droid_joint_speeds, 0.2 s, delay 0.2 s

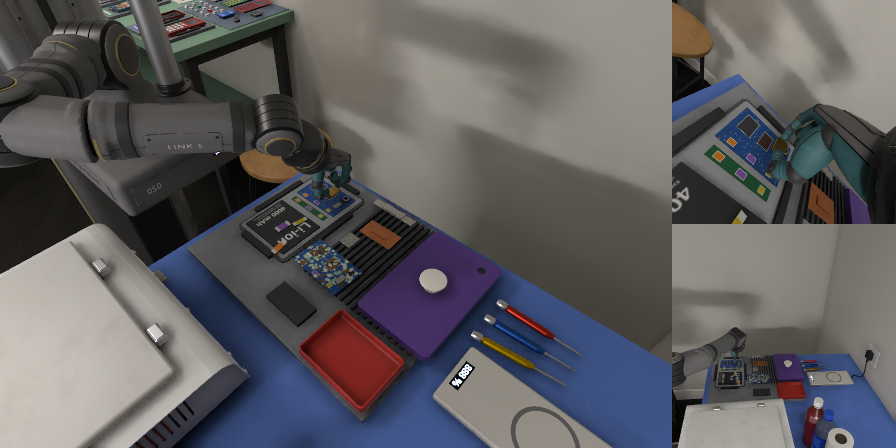R joints 53 82 83 111 -62 50 -40, 433 160 34, 0 0 -100, 6 100 0, 9, tips 14 23 91, 15 53 92, 6 37 55. Torso joints 474. Base. Camera 807 -229 501, -48 51 -71, 75 67 -3

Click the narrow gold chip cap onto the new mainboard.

[0.00, 0.00, -0.01, 0.00, 0.00, -0.01, 0.00, 1.00, 0.000, 0.000, 0.000, 0.000, 0.000, 0.000, 0.000, 0.000, 0.000, 0.000, 0.000, 0.000, 0.00]
